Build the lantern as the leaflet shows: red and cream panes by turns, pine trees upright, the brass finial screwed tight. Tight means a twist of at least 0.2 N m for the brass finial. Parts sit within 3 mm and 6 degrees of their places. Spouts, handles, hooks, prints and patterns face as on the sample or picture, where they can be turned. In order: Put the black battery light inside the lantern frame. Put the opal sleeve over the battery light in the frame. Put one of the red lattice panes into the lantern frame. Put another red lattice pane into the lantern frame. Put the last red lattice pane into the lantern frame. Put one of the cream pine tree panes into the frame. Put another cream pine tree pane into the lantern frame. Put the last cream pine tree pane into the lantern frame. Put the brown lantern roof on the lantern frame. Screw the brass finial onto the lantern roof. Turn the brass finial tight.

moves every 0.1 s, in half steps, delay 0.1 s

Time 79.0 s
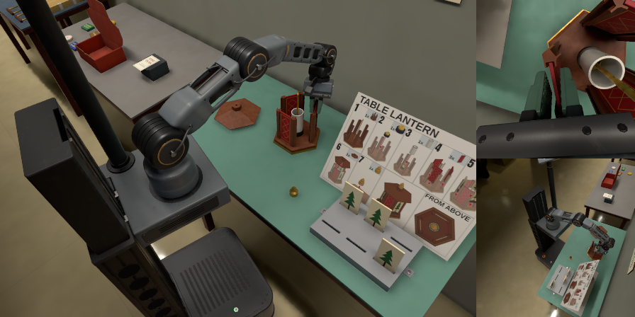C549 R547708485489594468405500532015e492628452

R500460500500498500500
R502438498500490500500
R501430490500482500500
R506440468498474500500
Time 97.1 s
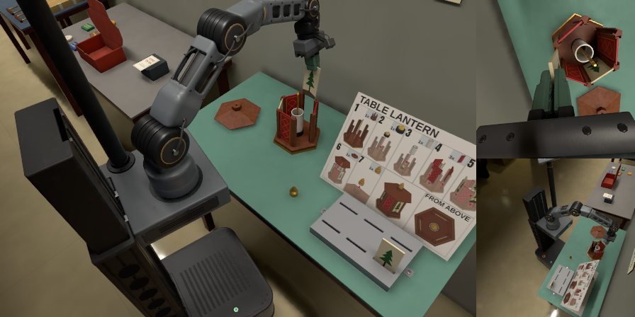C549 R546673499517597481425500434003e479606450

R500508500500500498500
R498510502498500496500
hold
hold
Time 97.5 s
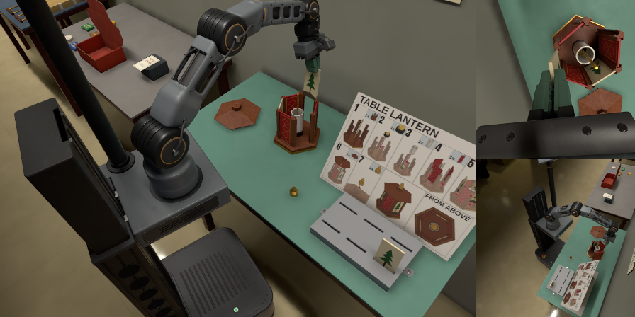C549 R547675499518596480425501434003e479607450

R500498500
hold
R498502502
R494512506496500496500
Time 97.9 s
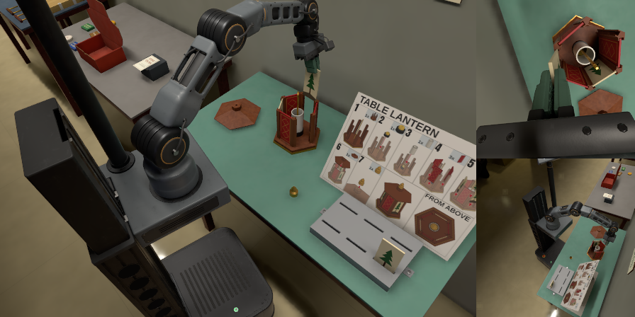C549 R546676499518596480425500434003e479607451

R491526511492500493500
R493546510492500493500
R496564504
R498574500
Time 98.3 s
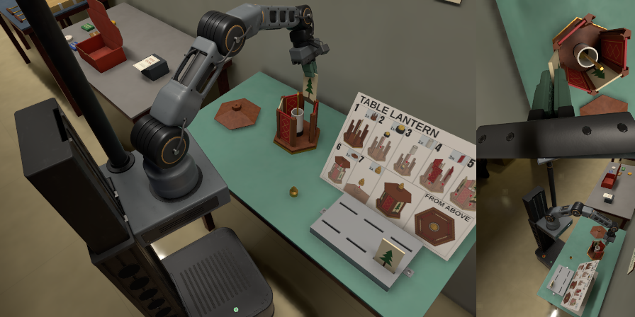C549 R545683501522594475425500434003e479609453

R500576500
R500574502
R500572500
R500560500
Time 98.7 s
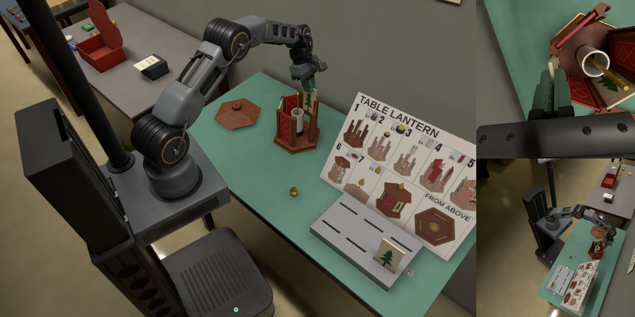C549 R545699501522594475425500434003e481615456

R500544500500498500500
R500530500
R500518500500500500512
R500508500
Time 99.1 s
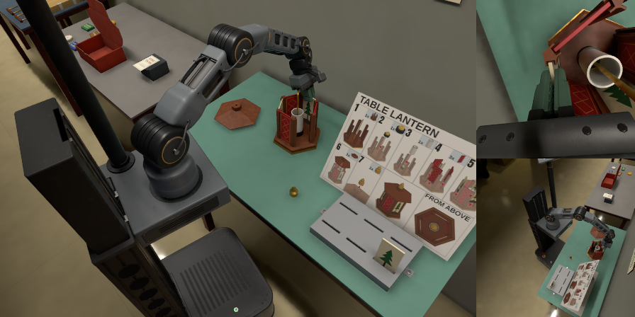C549 R545708501522594475425500433003e483621458

hold
hold
hold
hold
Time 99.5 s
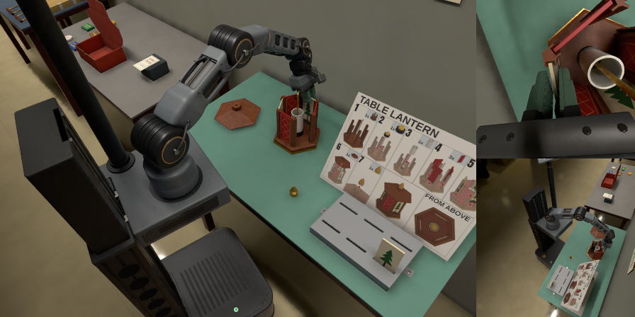C549 R545709501522594475425500434015e483621458

hold
hold
R500480500
R500460498
R501444490
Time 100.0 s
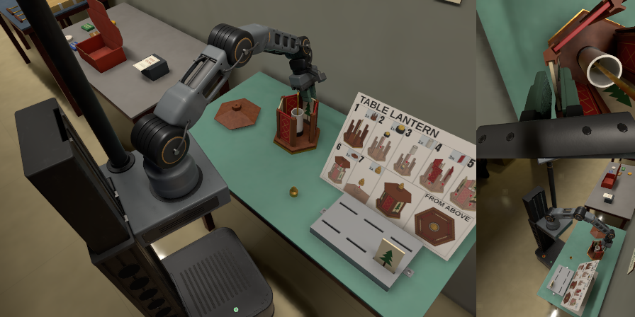C549 R545707501522594475425500434015e483620458

R505442476
R511454447
R517474419
R522492400
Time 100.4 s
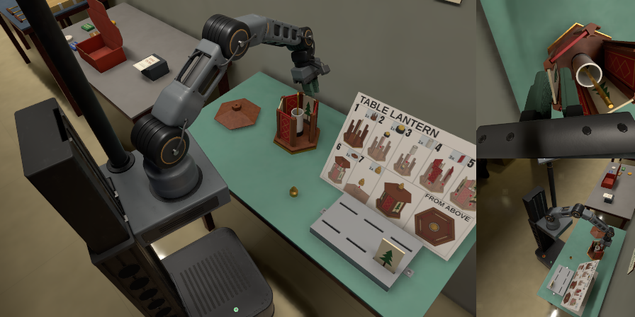C549 R546696493523594475425500434015e481612453

R522502396
R522506394
R522506394498500500513
R522508394
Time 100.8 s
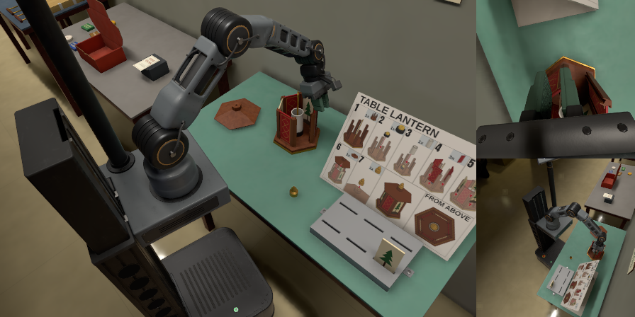C549 R551696474523594475425500434015e483603443

R522508394
R522506394500498500500
R522506396
R524508394
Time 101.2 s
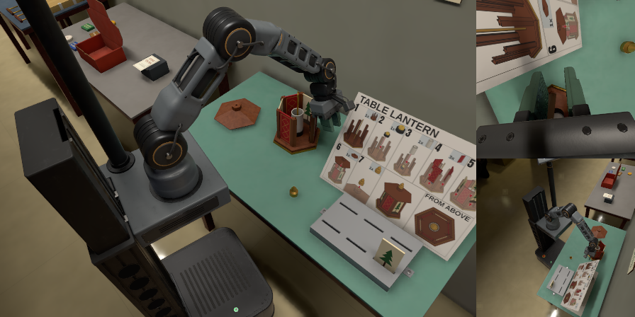C549 R556698448523594475426500433028e485599432

R524508396
R522506394
R522506394
R522508394
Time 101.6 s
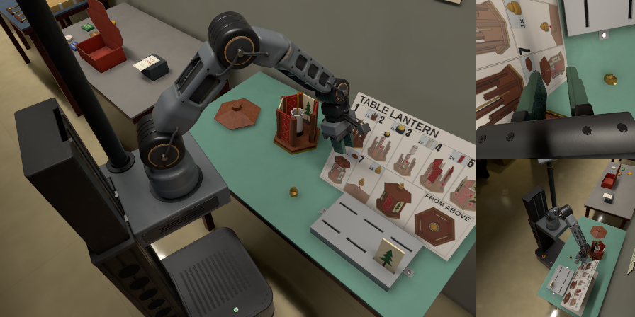C549 R561699426523594475426500433028e487597422

R522508396
R524506394
R522506394
R522506394
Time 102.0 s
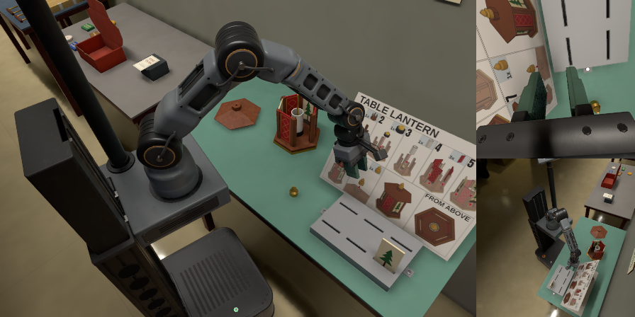C549 R566701403523594475426500433028e490598412

R522506396
R524508396
R524508396
R522506394
